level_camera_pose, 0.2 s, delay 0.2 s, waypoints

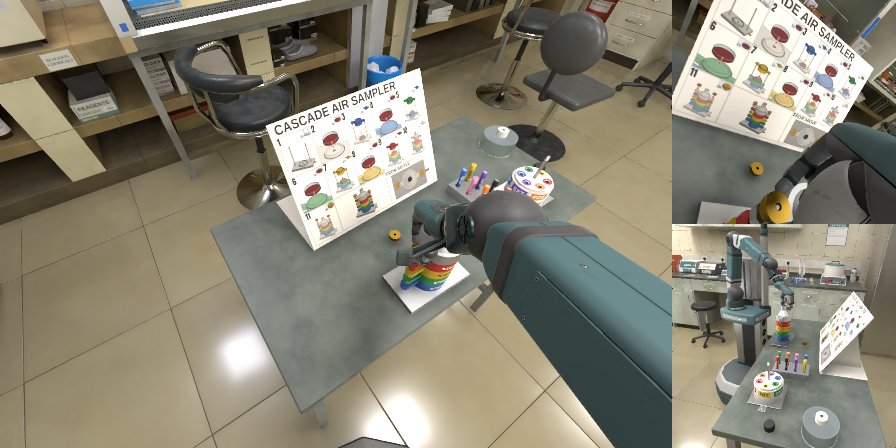R 145 447 295, 0 100 0, -2 0 100, 16, tips 13 26 124, 16 69 125, 7 44 70. Base. Head 70 52. Camera 1422, 0 79 62, 100 0 0
R536612324500600500498500600016t500500500i500500500m500500500 B500500500 E500500

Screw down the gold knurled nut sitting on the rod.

R536612324500600500498500600003t486510500i514489500m500500499 B500500499
